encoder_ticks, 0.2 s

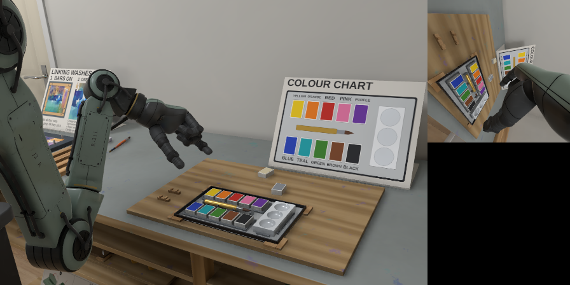R joints 4 5 139 -47 -105 -33, 438 -202 998, -29 -68 -68, 94 -32 -9, 68, tips 20 -3 149, 19 116 150, 8 52 89, -13 48 80. Torso joints 613. Camera -428 -471 1348, 91 23 -33, 21 -97 -8
2091,2106,3627,1512,856,1674,68,20,-3,149,19,116,150,8,52,89,-13,48,80,613

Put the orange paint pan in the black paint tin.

2066,2101,3677,1479,809,1646,68,20,-3,149,20,116,150,8,53,89,-14,48,80,613
